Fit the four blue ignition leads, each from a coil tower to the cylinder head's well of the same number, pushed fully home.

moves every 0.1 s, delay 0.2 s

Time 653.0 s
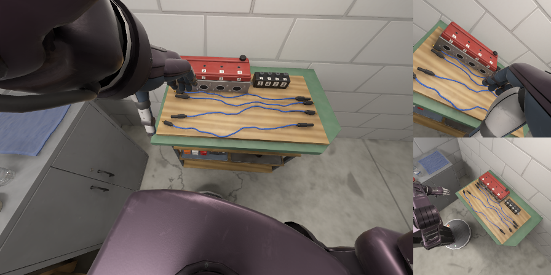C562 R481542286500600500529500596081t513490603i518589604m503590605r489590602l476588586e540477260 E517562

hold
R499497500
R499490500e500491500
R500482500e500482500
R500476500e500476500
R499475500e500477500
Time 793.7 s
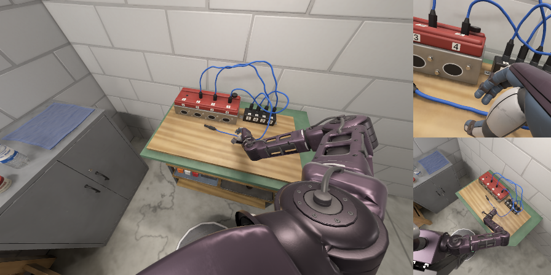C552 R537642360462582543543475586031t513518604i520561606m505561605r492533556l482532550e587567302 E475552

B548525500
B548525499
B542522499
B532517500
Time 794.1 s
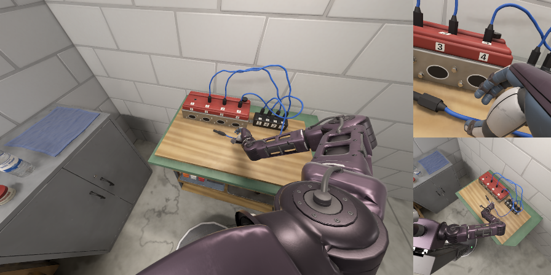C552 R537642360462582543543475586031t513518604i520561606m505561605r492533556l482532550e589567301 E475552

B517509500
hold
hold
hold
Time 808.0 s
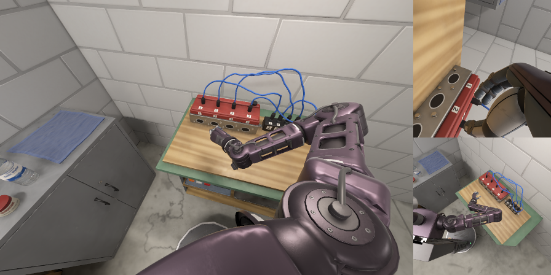C552 R515618344524547585404498529031t512517605i520561605m505561605r492534555l482533550e582562308 E475552

hold
hold
hold
hold
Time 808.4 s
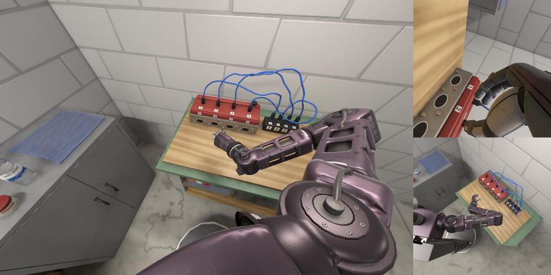C552 R517619341523547585404498527031t512517605i520561605m505561605r492534555l482533550e587563304 E475552

hold
R499501500
hold
hold
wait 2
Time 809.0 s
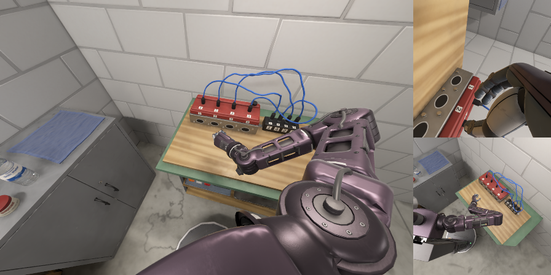C552 R517619341523547585404498527031t512517605i520561605m505561605r492534555l482533550e587563304 E475552

hold
hold
hold
hold
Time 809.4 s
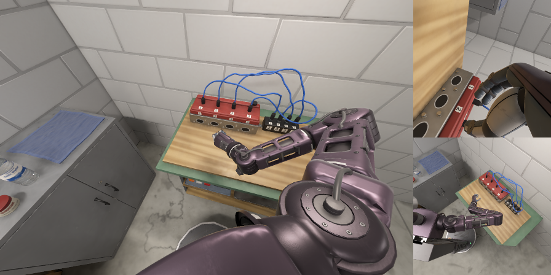C552 R517619341523547585404498527031t512517605i520561605m505561605r492534555l482533550e587563304 E475552

hold
hold
hold
hold
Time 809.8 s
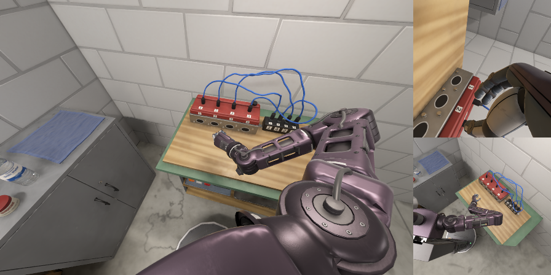C552 R517619341523547585404498527031t512517605i520561605m505561605r492534555l482533550e587563304 E475552

done
